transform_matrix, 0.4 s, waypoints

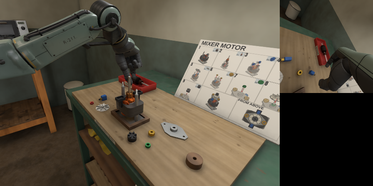R 673 240 130, 26 -13 -96, 46 89 1, 32, tips 20 19 149, 20 87 150, 8 52 90, -14 48 80. Camera 524 -346 350, 27 86 -43, 96 -29 2
matrix: -0.848 0.462 0.259 0.673 0.445 0.887 -0.126 0.240 -0.288 0.008 -0.958 0.130; gripper: 0.032; thumb: 0.020 0.019 0.149; index: 0.020 0.087 0.150; middle: 0.008 0.052 0.090; ring: -0.014 0.048 0.080

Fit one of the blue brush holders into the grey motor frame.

matrix: -0.865 0.367 0.342 0.675 0.342 0.930 -0.134 0.248 -0.367 0.001 -0.930 0.077; gripper: 0.021; thumb: 0.020 0.028 0.149; index: 0.021 0.079 0.149; middle: 0.008 0.053 0.088
